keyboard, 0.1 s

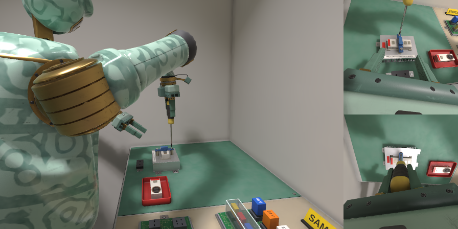R -8 163 856, 5 100 1, 39 -1 -92, 29. L -140 246 862, 82 56 -10, -12 0 -99, 70. Base. Camera 388, -1 19 98, 100 3 0

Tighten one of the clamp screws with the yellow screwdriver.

R> q13 x29
